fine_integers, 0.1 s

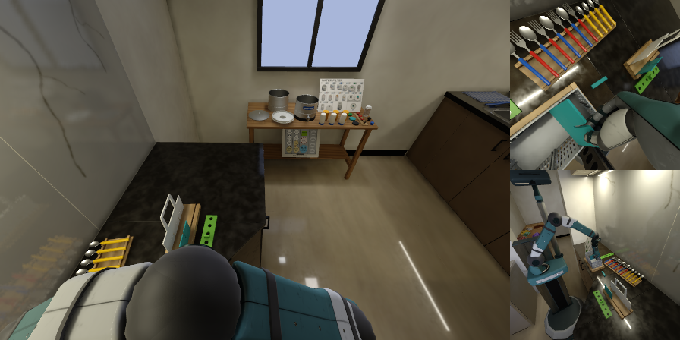R 58 506 178, -61 -11 -79, 79 -6 -61, 0, tips 15 39 124, 24 54 125, 6 54 125. Base. Camera 22 165 820, 72 -7 -69, -10 -100 0
5822,50574,17769,-19095,-18611,7666,15,1471,3880,12423,2383,5436,12529,626,5354,12470,0,0,0

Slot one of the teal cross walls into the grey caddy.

4802,50700,17996,-19064,-18606,7694,0,1470,4482,12223,2323,5165,12428,565,4964,12290,7,0,-2
